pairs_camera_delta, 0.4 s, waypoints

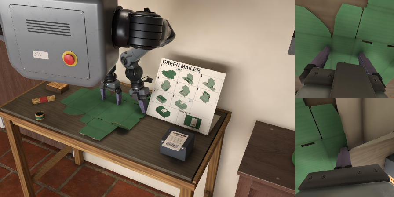R -17 59 1612, 24 90 36, 82 1 -57, 0. L -201 7 1709, -1 85 52, 85 28 -44, 94. Base. Camera 927, 2 -85 -52

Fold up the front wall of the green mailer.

R: position x=+8 y=+6 z=-5 rotation rx=-0.2 ry=+0.1 rz=+0.0 | L: position x=-12 y=+17 z=+4 rotation rx=-0.3 ry=-0.4 rz=+0.5 | base forward=+0 left=+0 turn_left=+0.0
